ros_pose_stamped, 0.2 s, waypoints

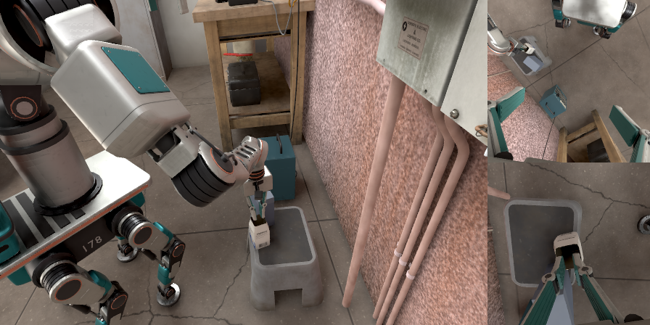R 447 -400 374, 0 0 -100, -86 50 0, 17. L 492 -56 985, 0 0 -100, 0 100 0, 144. Camera -75 -892 1129, 56 58 -59, 67 -74 -9
right_pose: {position: {x: 0.4467, y: -0.3996, z: 0.3743}, orientation: {x: -0.498, y: 0.867, z: 0.000, w: 0.001}}
right_gripper: {position: 0.0166}
left_pose: {position: {x: 0.4920, y: -0.0556, z: 0.9852}, orientation: {x: 0.000, y: 1.000, z: 0.000, w: 0.002}}
left_gripper: {position: 0.1440}

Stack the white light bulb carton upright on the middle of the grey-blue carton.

right_pose: {position: {x: 0.4467, y: -0.3999, z: 0.3758}, orientation: {x: -0.498, y: 0.867, z: 0.000, w: 0.001}}
left_pose: {position: {x: 0.4918, y: -0.0555, z: 0.9857}, orientation: {x: 0.000, y: 1.000, z: 0.000, w: 0.000}}
